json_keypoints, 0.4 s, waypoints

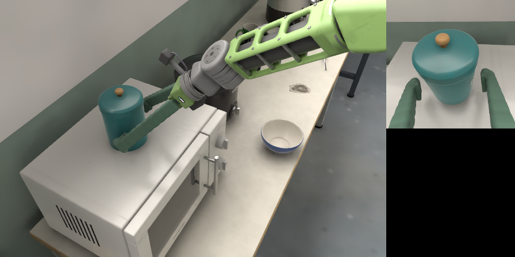R 669 563 326, 36 63 -69, 86 -50 0, 134. Camera -12 581 949, 70 -18 -69, -27 -96 -1
{"arm": {"points": [625.3, 487.9, 408.6, 602.8, 601.9, 326.2, 735.4, 524.3, 325.9]}}

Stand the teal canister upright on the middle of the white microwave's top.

{"arm": {"points": [593.1, 433.3, 445.8, 568.3, 548.6, 362.9, 705.9, 467.7, 363.0]}}
